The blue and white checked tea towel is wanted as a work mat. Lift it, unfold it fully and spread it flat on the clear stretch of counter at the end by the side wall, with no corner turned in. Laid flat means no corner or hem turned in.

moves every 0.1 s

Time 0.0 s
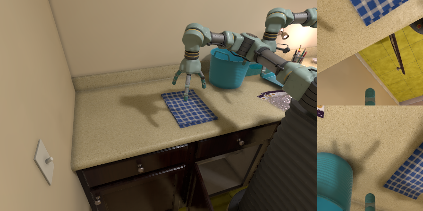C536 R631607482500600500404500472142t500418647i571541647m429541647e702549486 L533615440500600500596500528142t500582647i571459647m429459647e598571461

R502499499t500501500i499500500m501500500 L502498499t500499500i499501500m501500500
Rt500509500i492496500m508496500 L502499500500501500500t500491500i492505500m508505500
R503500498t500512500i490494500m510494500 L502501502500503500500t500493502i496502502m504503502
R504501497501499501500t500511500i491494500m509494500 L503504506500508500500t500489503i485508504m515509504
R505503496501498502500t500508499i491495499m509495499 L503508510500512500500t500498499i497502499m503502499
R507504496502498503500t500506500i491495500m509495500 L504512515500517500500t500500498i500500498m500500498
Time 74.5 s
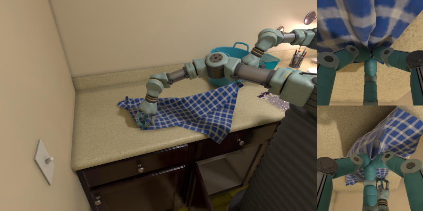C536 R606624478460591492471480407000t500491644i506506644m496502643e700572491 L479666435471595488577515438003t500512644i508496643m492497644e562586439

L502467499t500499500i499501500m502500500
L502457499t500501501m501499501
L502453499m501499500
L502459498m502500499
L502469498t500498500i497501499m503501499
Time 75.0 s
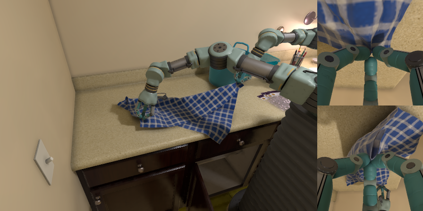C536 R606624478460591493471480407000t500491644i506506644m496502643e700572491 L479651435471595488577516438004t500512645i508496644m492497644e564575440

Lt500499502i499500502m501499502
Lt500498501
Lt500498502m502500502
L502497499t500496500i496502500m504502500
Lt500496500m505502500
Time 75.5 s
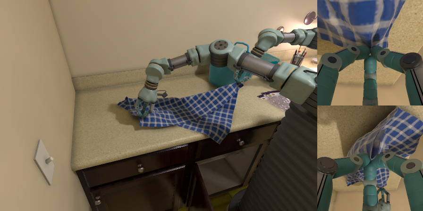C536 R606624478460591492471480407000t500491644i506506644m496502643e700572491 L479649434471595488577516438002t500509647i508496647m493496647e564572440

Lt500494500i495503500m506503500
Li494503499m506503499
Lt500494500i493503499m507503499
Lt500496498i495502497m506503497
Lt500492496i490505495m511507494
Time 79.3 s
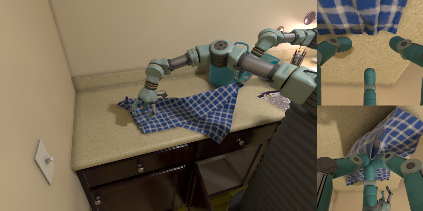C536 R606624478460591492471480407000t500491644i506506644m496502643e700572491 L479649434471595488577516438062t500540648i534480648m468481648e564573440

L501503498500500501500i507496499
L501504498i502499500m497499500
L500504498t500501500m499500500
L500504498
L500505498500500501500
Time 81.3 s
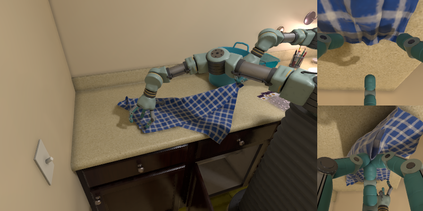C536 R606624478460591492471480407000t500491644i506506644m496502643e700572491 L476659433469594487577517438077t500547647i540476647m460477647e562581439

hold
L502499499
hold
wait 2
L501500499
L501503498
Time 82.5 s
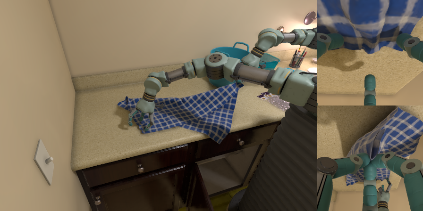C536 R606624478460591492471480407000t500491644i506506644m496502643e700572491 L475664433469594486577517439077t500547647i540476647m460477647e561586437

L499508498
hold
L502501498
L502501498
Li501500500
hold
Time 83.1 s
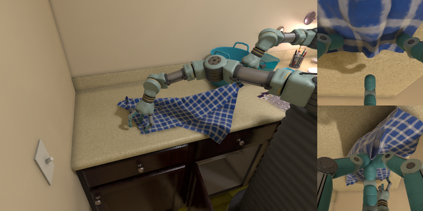C536 R606624478460591493471480407000t500491644i506506644m496502643e700572491 L474666433469594486577517439077t500546647i540476646m460477647e560588436

hold
Li500501500
L502500499t500496500i495504500m505503500
L503501499t500492499i491506499m510506499
Lt500490499i488508498m513507498
L504500500t500490498i489507497m512507497
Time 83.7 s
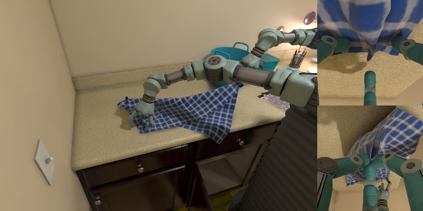C536 R606624478460591492471480407000t500491644i506506644m496502643e700572491 L474666433469594486578516439057t500538646i531482645m470482645e560588436

L504500500t500490499i490506498m510506498
Lt500491499i492505499m508505499
L504499500t500496500i497502500m502502500
L504499500t500495500i495503500m504503500
L504499500t500502502i504498503m496497503
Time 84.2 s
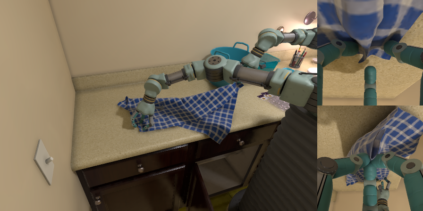C536 R606624478460591492471480407000t500491644i506506644m496502643e700572491 L475667433469594486577517439036t500528645i522487644m478488644e561588437

L504499500t500501501i501500501m500500501
Lt500498500i496502499m505503499
L504500500t500494499i491506497m511506496
hold
L504500500t500495499i493504498m507504498
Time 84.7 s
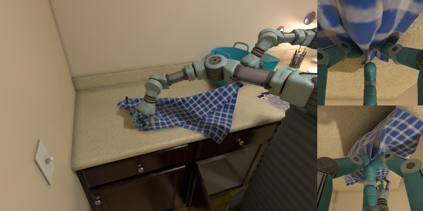C536 R606624478460591492471480407000t500491644i506506644m496502643e700572491 L476667434469594486577517439022t500523644i516491643m486492643e561588438

L503500499t500496499i495503499m504503499
Lm503502500
Lt500500501i501499502m499499502
Lt500502502i504498503m496497503
Li503498502m497498502
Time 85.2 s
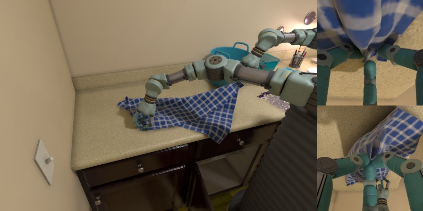C536 R606624478460591492471480407000t500491644i506506644m496502643e700572491 L476667434469594486577517439019t500520644i515492644m486492644e562588438

hold
Li502499501m499499501
Lt500503502m498499501
Li502499501
L503500499i503499501m497499501
Li501499501m499500501
L504501499t500499500i497502499m504502499
L504502500t500496499i492505497m509505496
Lt500495498i491506496m510506495
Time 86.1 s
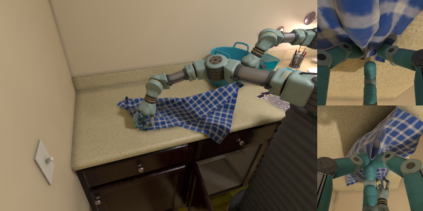C536 R606624478460591493471480407000t500491644i506506644m496502643e700572491 L477667433469594486578517439017t500518644i514491645m486492645e562588438

L504501501t500496499
Lt500497500i495503498m505503498
L503500500
L503500500
Lt500498500i496503498m504502499
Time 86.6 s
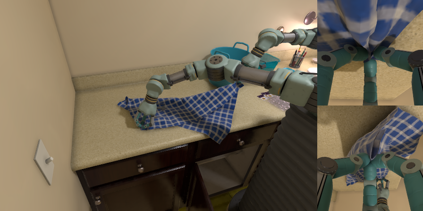C536 R606624478460591493471480407000t500491644i506506644m496502643e700572491 L477668434469594486578517439006t500513643i509494643m492496643e562588439

Li495503498
hold
Lt500498499m505502498
Li495503498
hold
Lt500498500
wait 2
R501496499 L502498500t500497499i494504497e496499497
R501490499e498492499 L502491500m506503497e497492497
R501480499e498483499 L501482500e498484497
R502472499e498476499 L501472499t500498500i496502498m504502499e499478498
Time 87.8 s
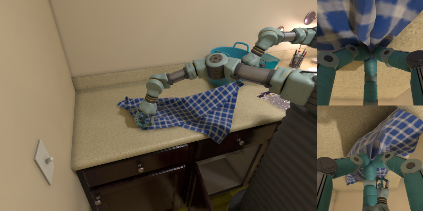C536 R606622478460591492471480407000t500491644i506506644m496502643e700570491 L477666434469594486578517439004t500512644i509496644m492497643e562586439

R502467499e498473499 L502466498t500501501i499500500m501499501e499474499
R503469499e498474499 L503468498t500502501i500499500m500499501e500476499
R502476499e498479500 L503474499t500501500i499500500e499480498
R502486499e498486500 Lt500500501m501500500e497488496
hold
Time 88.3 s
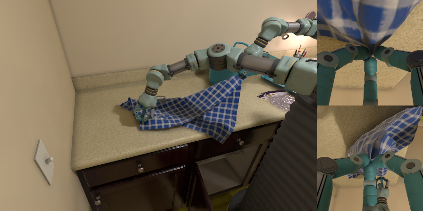C536 R606611478460591493471480407000t500491644i506506644m496502643e700559491 L477655434469594486577517439006t500513645i509495644m492496644e563575439

hold
Lt500499500i498500500m502500500
Li497501500
hold
Lt500499500i497501499m502501499
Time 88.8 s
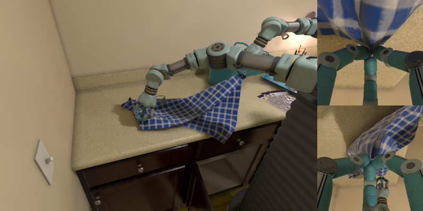C536 R606611478460591492471480407000t500491644i506506644m496502643e700559491 L477656434469594486577517439005t500512645i509496645m492496645e562575439

Lm503501499
hold
Lt500499500
Lm502500499
hold
L502497498
R502496498 L502494497501500501500
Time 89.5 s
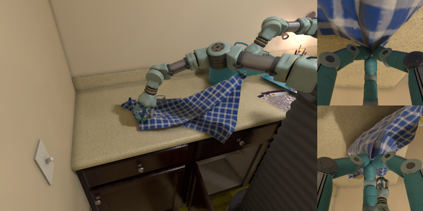C536 R606611478460591492471480407000t500491644i506506644m496502643e700559491 L477655434469594486577517439004t500512646i509496645m492497645e562575439

R501494497501500501500 L501489496502500502500
R500490494502500502500 L500481494503500503500
R500486492503501503500 L499472491504501504500
R499481489504501504500 L498460487506501506500
R499476487505501504500 L497451482508502508500
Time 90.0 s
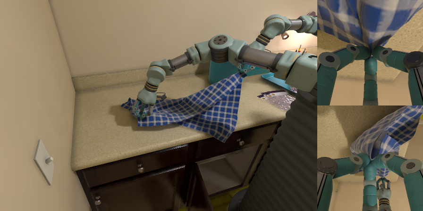C536 R605607476457590496471482406000t500491644i506506644m496502643e700557491 L476647432464593491576524439004t500512646i509496645m492497645e563568440

R498471484506501505500 L496442479509502510500
R497465482506502506500 L496437477510502511500
R496461479507502507500 L495434476510502511500e503443488
R496458477508502508500 L495433476510502511500e502443483
R496457476509502508500 L494433476510502511500e502444478
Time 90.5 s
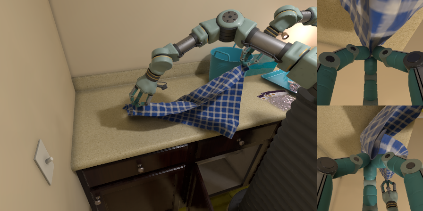C536 R603593469450586505470488405000t500491644i506506644m496502643e700548489 L473622424451587505569542442004t500512646i509496645m492496645e565545437

R495456476509502509500 L494433476510502511500e503448476
R495456476509502509500 L494433476510502511500
R495456476509502509500 L494433476511502511500
R495456476509502509500 L495433476511503511500
R495456476509502508500 L495433476511503511500
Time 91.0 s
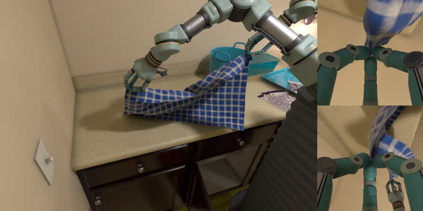C536 R600577461440579517468496405000t500491644i506506644m496502643e698536484 L470597415439577519560560447004t500511646i509496645m492496645e567525427

R495456476509502508500 L494433476511503512500
R495456476509502508500 L494433476511502512500e506464467
R495457477509502509500 L494433477511502512500e506466465
R496459478508502508500 L494433477510502511500e507468464
R497462480507502508500 L494435477510502511500e506473465
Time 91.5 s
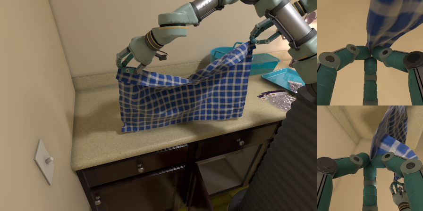C536 R597560452433569527465504406000t500491644i506506644m496502643e695524476 L466571407429564531548575455004t500511646i509496645m492496645e570509413

R497466482506502507500 L495437478510502511500
R498472485506502506500 L496444481509502510500i497500499
R498477488505501504500 L496452484508502508500
R499482491504501503500 L498464488506502506500
R500487493 L498474491504501504500
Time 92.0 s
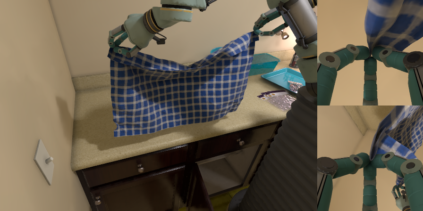C536 R596550447429563533463508407000t500491644i506506643m496502643e694516470 L464551401424552539538585463004t500511646i509496645m492496645e573501402

R501492495 L500484495
R501495497501500501500 L501491497501500502500
hold
hold
hold
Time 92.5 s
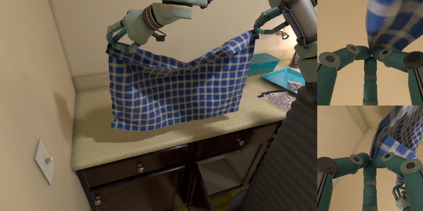C536 R595549447429562534463508407000t500491644i506506643m496502643e694515469 L464549400423550540536586464004t500511646i509496645m492496645e573500400

hold
hold
hold
hold
L502498499
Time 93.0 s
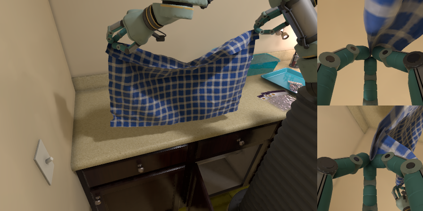C536 R595549447429561534463509407000t500491644i506506643m496502643e694515469 L464549400423550540536586464004t500511646i509496645m492496645e573500400

hold
hold
hold
hold
hold
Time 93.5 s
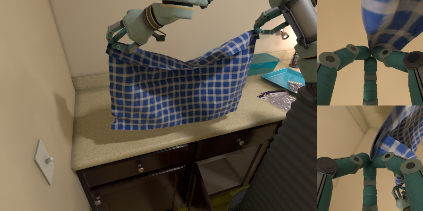C536 R595549447429562534463509407000t500491644i506506643m496502643e694515469 L464549400423550540536586464004t500511646i509496645m492496645e573500400

hold
hold
hold
hold
hold
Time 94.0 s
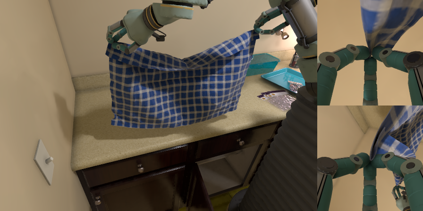C536 R595549447429562534463508407000t500491644i506506643m496502643e694515469 L464549400423550540536586464004t500511646i509496645m492496645e573500400

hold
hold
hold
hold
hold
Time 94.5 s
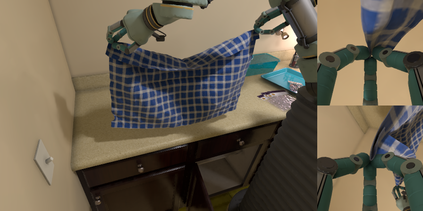C536 R595549447429562534463508407000t500491644i506506643m496502643e694515469 L464549400423550540536586464004t500511646i509496645m492496645e573500400

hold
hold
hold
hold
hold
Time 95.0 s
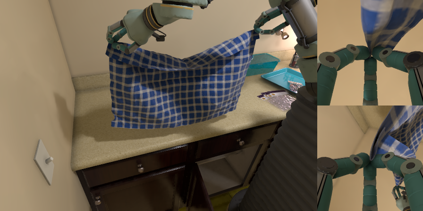C536 R595549447429562534463508407000t500491644i506506643m496502643e694515469 L464549400423550540536586464004t500511646i509496645m492496645e573500400

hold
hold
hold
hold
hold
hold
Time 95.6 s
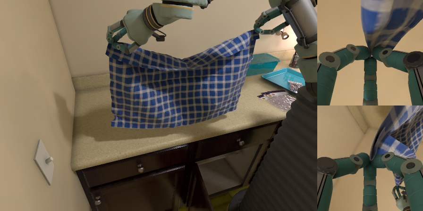C536 R595549447429562534463508407000t500491644i506506643m496502643e694515469 L464549400423550540536586464004t500511646i509496645m492496645e573500400

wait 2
Lm503501499
Li497501499
R500496506500500501500 L500497506t500499500i496501499
R492488533501500503500 L492493533502500503500t500498499
R482480568502500506500 L481489568503500506500m504502498e496519535
R470478609504500509500 L470488609505500510500i496501498e492534554
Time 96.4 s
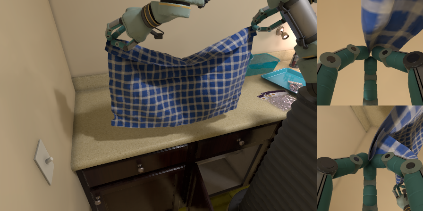C536 R593546454427560534463508407000t500491644i506506643m496502643e695517472 L461547407422547541534587465004t500511645i509496646m492496646e573502404

R463481637505500511500 L463490636506500513500e487550563
R462489642505500511500 L462497641507500513500t500498499i495502498m505502498e481563561
R465495633506501510500 L465503632507500513500t500497499i494502497m506503497e476571550
R471503611506501509500 L471509610507500511500t500496498i493503496m507503496
R477509589505501508500 L476513588507500509500t500495498i492504496m508504496
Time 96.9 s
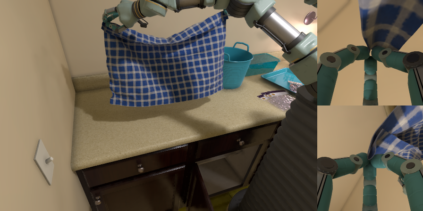C536 R578542506421548537462508408000t500491644i506506643m495502643e692534481 L446546459415531543520594471003t500511645i508496646m492496646e567524426

R485533561503501504500 L484535560504501504500t500494498i491504495m510505495
R493569532499500497500 L494569532499501496500t500494497i490505494m510505494
R503607500496500491500 L502605501494501488500t500494497e486552509
R511634470494500486500 L509629474491500483500t500495497i491504495m508504495e490542507
R518648446493500485500 L514641452490500481500t500498499i494502497m505502497e489540502
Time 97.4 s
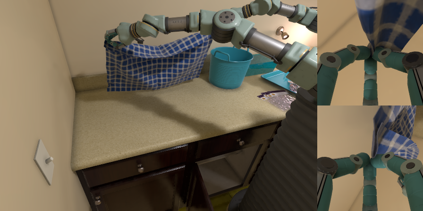C536 R574570518423552537462509408000t500491644i506506643m495502643e689553485 L441575472418537543526592470002t500510645i508496646m493497646e560545431

R523654428492500484500 L519646437489500480500t500497499i493503497m506503497e485543496
R526653418492500484500 L521644427489500480500t500496498i492503496m508503496
R527649413492500483500e490568493 L521637422489500479500t500495497i491504495m509504495
R526633416492500483500e484562486 L520622425489500479500t500494497i490505495m510505495
R524612424492500483500e480552481 L518604433490501479500t500493497i489505494m510505494e479560472
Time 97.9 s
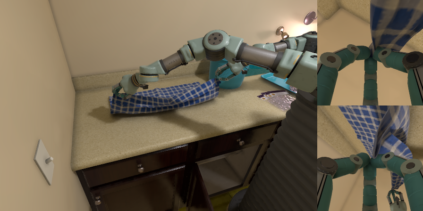C536 R583630489437571530464508407000t500491644i506506643m495502643e689578486 L448631446431564535549576457002t500510645i508496646m493497646e553563427

R521585437492500484500e477538480 L516580445490501479500
R517560451492500484500 L513558458490501479500
R512538467493500486500 L510536471491500483500t500494497i490504495m509504495
L507518482493499489500t500497499i494502497m506502497
R504508492 Lt500499499i496501498m504501498
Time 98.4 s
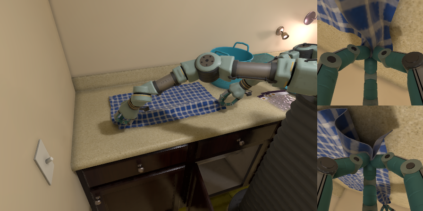C536 R589656470452585523465506406000t500491644i505506643m495502642e682588480 L452656429450582527565556449002t500510646i509496646m493497646e547579417

hold
L503498498500500499500
hold
Lt500498499i495502498
R501498498
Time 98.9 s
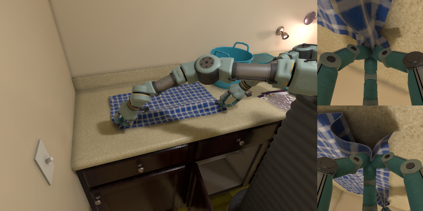C536 R590657470453586522465505406000t500491644i505506643m495502642e682588480 L452656429452584525567554448003t500511645i509496646m493497646e547580416

hold
R502498498499500500500 L503497498499500501500
R503497497498499499500 L504496497497500501500
R505496494497499498500 L504494494494501502500
R506495491495498498500 L504492490491501503500
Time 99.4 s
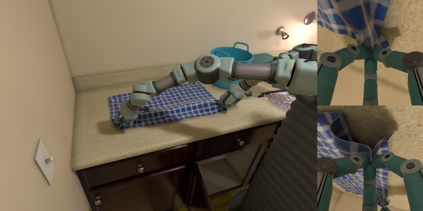C536 R590656469454586521466504406000t500491644i505506643m495502642e682588480 L452656428451584523566553447003t500511645i509496646m493497646e547579417

R508494486492497497500 L504491485486501504500
R510492482489496496500 L504489482482502505500
R511491479487495495500 L504488479479502505500
R512491477486494494500 L504486478477502506500
R512491478486494494500 L504487478478502506500
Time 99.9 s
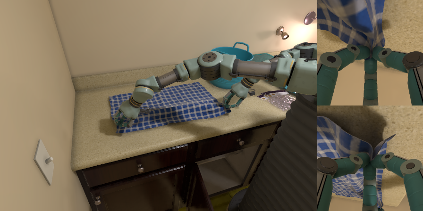C536 R593654462458591506471493405000t500491644i505506643m495502642e684587481 L453653421447584505562543434003t500511645i509496646m493497646e551579424

R511492480488495495500 L504487480480502506500
R509493484490496496500 L503489484484501505500
R507495487 L503492488488501503500
R504496491495498498500 L503494492492501502500
hold
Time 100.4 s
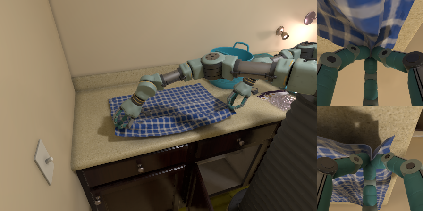C536 R596652456463593492475482405000t500491644i505506643m495502642e685587482 L453650415442581489558531425003t500511645i509496646m493497646e555582429

L502497497498500501500
hold
hold
hold
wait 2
L503497498
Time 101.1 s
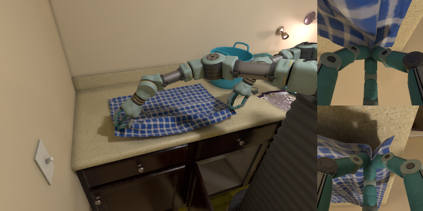C536 R596652455464593491475481405000t500491644i505506643m495502642e684587482 L453649415441580487558530424003t500511645i509496646m493497646e556582430

hold
hold
L503498499
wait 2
L503498498
hold
R502500499 L503499498
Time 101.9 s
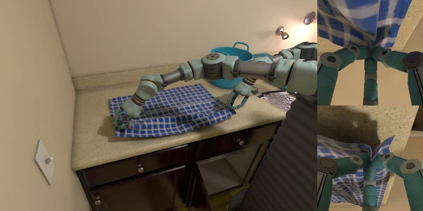C536 R596652455464593491475481405000t500491644i505506643m495502642e684587482 L453649414441580487558530424003t500511645i509496646m493497646e556582430

R502506499e499506499 L502505499e498508497
R502514499e499515499 L502513499e498517497
R502522499e499523499 L502520499e498525497
R501523499e499525499 L502522498e499528498
R501517499e499520499 L502516499e499522498
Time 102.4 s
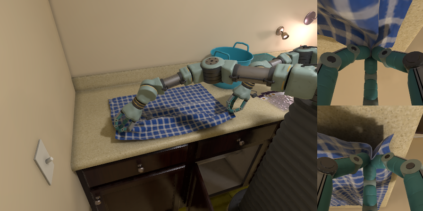C536 R596658455464593491475481405000t500491644i505506643m495502642e684593482 L453655414441580487558530424003t500511645i509496646m493497646e556588430

hold
L503501499
hold
R502499499
hold
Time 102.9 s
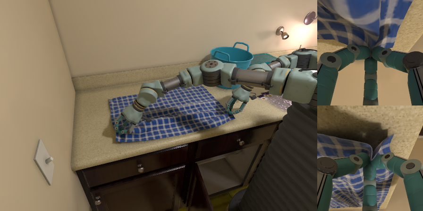C536 R596660455464593491475481405000t500491644i505506643m495502642e684595482 L453658414441580487558530424003t500511645i509496646m493497646e556590430

hold
R501501500 L501501499
R501503501 L501503500500499500500
R501506503501499501500 L500508502
R501509505501498501500 L500512504500498500500
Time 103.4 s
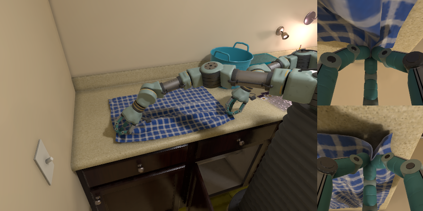C536 R596662456464593491476481405000t500491644i505506643m495502642e684596482 L453660415441580487559530425003t500511645i509496646m493497646e556592429

R501512506 L499515504500498500500
R501513505500498500500 L500516504500498500500
R501513503 L500515502
R501511502 L501513500
R502508501 L501509499
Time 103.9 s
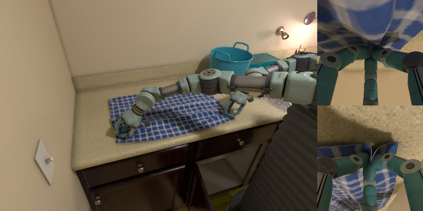C536 R596667458464593490478481404000t500491644i505506643m495501642e685599481 L452666416442580485560530426003t500511645i509496646m493497646e555598426

R502505500 L502505499
Rt500518489
L503500499
Lt500497499i494502497m506502497
L502500499t500496499i493503497m507503497
Li492504496m508504496
Lt500495498i491504495m509504495
Lt500494497i490505494m510505494
